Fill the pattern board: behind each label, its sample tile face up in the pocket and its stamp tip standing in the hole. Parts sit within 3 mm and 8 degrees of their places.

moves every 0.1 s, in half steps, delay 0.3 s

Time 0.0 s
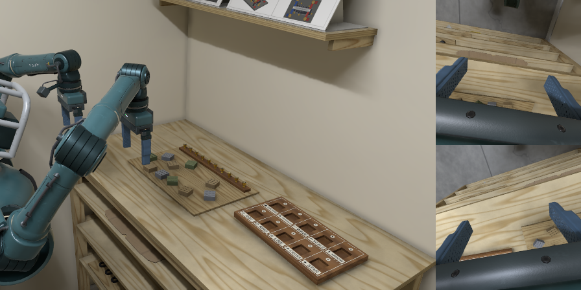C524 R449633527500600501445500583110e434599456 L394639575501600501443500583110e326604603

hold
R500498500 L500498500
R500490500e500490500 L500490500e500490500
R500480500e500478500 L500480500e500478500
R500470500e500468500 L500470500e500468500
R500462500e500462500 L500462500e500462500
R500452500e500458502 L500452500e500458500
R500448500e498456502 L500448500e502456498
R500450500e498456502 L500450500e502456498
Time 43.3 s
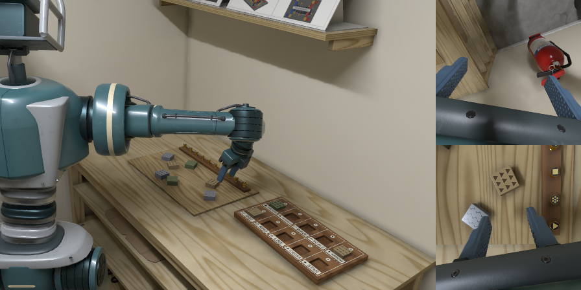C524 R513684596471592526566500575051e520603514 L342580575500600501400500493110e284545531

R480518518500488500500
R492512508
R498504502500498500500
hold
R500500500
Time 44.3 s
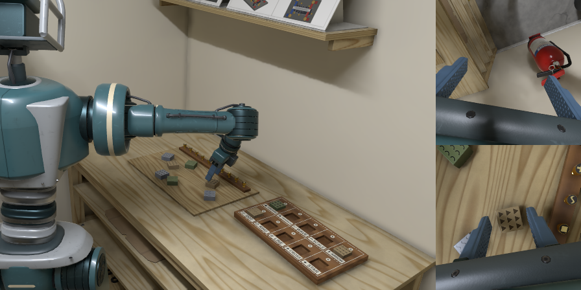C524 R503689606465591520549500587051e519607527 L342580575500600501400500493110e284545531

R500514500
R500506500
hold
hold
R502490496
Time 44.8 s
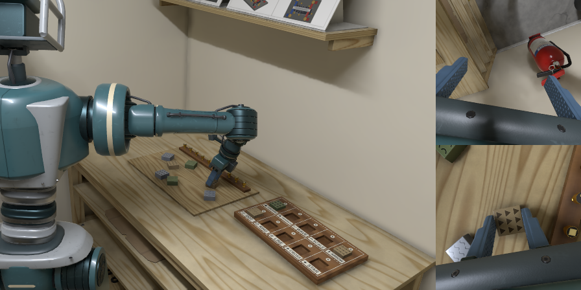C524 R503694606465591520549500587037e518608529 L342580575500600501400500493110e284545531

R508478492500502500500
R522468484500506500500
R538466470500508500500
R557470455500512500500
R571474445500514500500
R579480439500516502500e503484440
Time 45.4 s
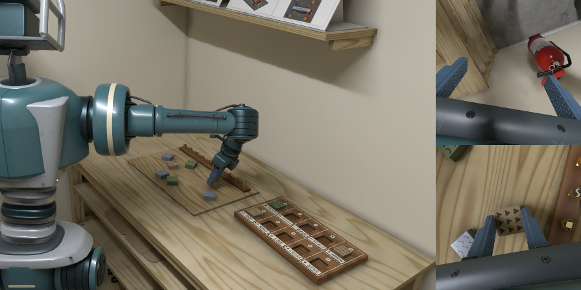C524 R505691604465591520551500586036e519607526 L342580576500600501400500493110e284545531

R583484435500518500500e501488442
R587488433500518500500e497490444
R587490433500518500500
R585496433500518500500
R585498433500518500500
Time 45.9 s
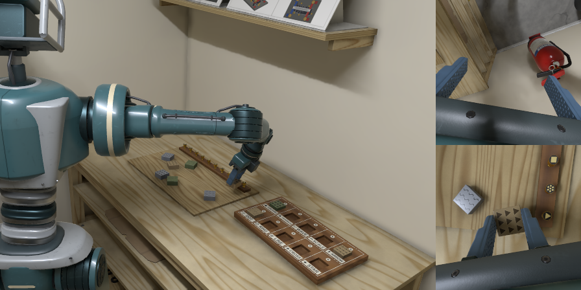C524 R523684590468591525562500579036e520603511 L342580576500600501400500493110e284545531

R585500433500518500500
R587504433498518500500
R585508435498518500500
R577512441500516498500
R565516449500514498500e502516504
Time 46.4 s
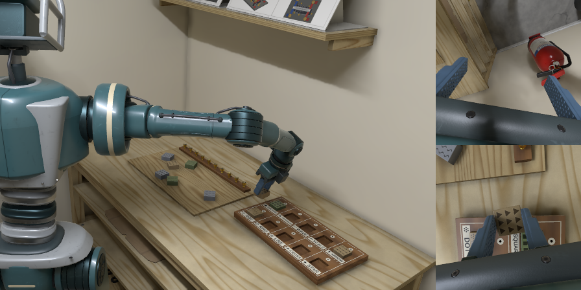C524 R545683572472591530574500568036e519601502 L342580575500600501400500493110e284545531

R550518461500512500500
R534520474500508500500
R520520484
R510514492
R504506498500502500500
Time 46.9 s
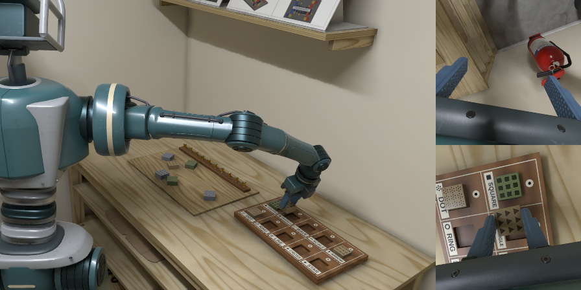C524 R564686558476591534582500557036e519604503 L342580575500600501400500493110e284545531

hold
hold
R498502500
R498504498
R498504498
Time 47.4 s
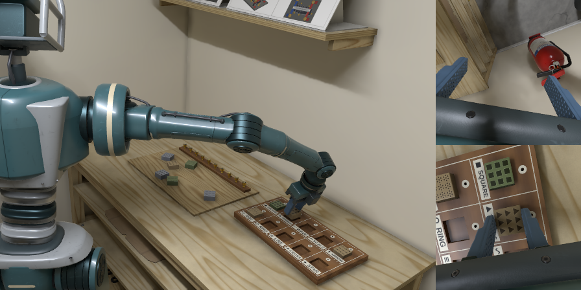C524 R567689556477591534583500555036e519605506 L342580575500600501400500493110e284545531

R500504498
R500506500
R500510500
R500510502
R500510500
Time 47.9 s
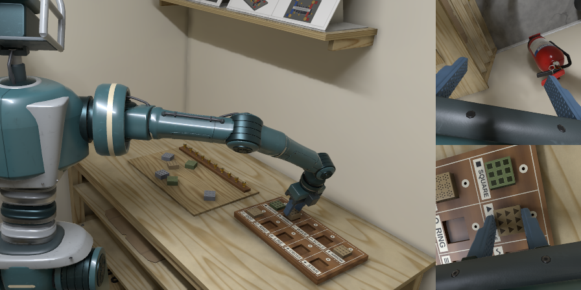C524 R566690555477591534583500555036e519605506 L342580575500600501400500493110e284545531

hold
hold
R500500500
hold
R500500500500500500511
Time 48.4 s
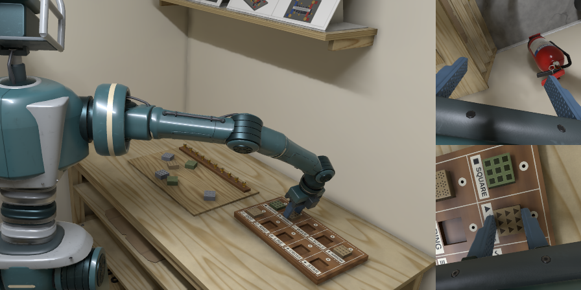C524 R566692555477591534583500555036e519606507 L342580576500600501400500493110e284545531

hold
hold
hold
hold
hold
R500486500
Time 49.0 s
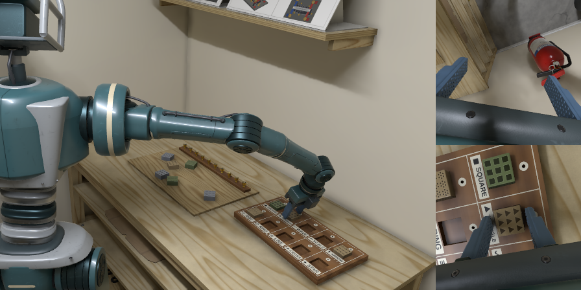C524 R566692555477591534583500555047e519606507 L342580575500600501400500493110e284545531

R496472504
R482464518500496500500
R466464536500492500500
R447468555500488500500
R433476567500484500503
R423482577500482500500
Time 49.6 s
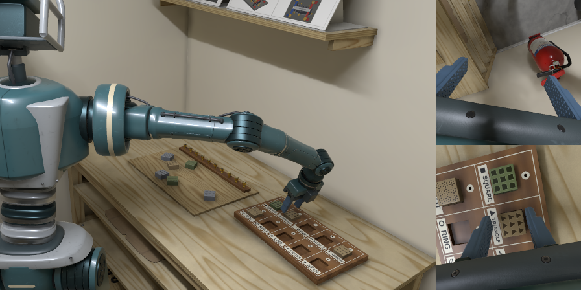C524 R564687558477591534582500557047e519604504 L342580575500600501400500493110e284545531

R421488581500482500500
R421492581500482500500
R421494581500482500500
R419496581500482500500
R419498581500482502500
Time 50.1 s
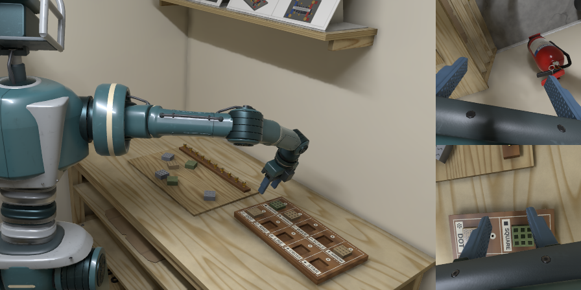C524 R546682576473591530573500568050e519601504 L342580575500600501400500493110e284545531

R419500583500482502500
R421502581500482500500
R421502581500482500500
R421502581502482500500
R421506581502482500500
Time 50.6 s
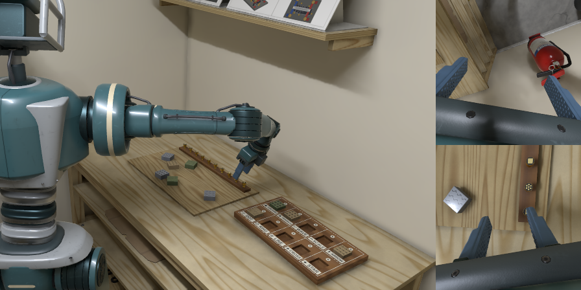C524 R525681598468591525561500579050e520603516 L342580575500600501400500493110e284545531

R421508581500482500500e483512582
R421508581500482500500e475510588
R423506583502484500500e469514584
R425514575500484500500
R429516571500484500500
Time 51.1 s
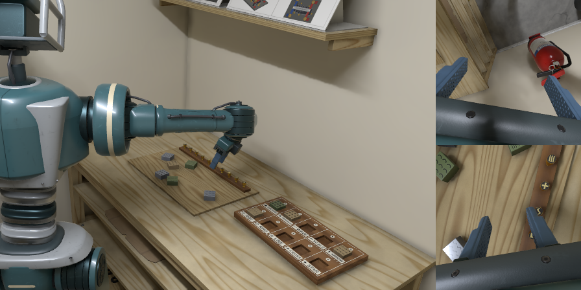C524 R504682619464591519548500588050e517609535 L342580575500600501400500493110e284545531

R439518563500486500500
R451518549500490500500
R466518534502492500500
R480518522
R492512512
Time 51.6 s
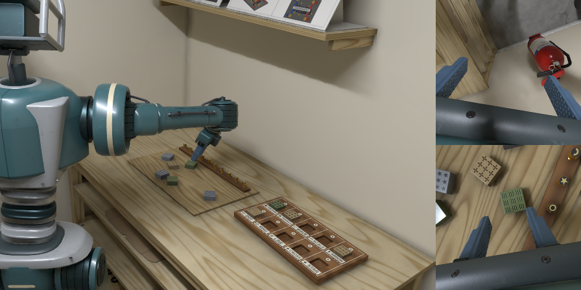C524 R486686638462591514535501594050e507613557 L342580576500600501400500493110e284545531

hold
R500500500
hold
R500502498
R498512496
R496522494
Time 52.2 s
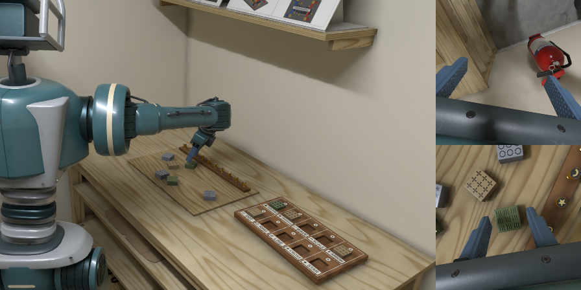C524 R482689642461591514533500595050e502616563 L342580575500600501400500493110e284545531

R496524496
R498520500
R500514500
R500508500500498500469
hold
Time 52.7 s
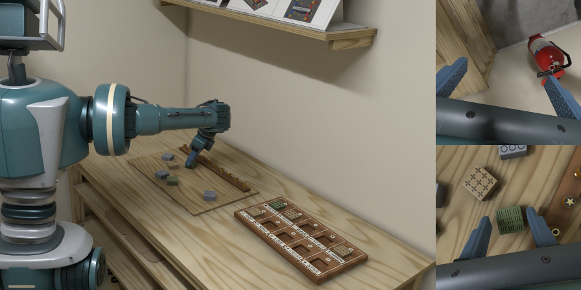C524 R481693641461591514533500595050e502617562 L342580575500600501400500493110e284545531

R500502500
R500502500
hold
hold
hold
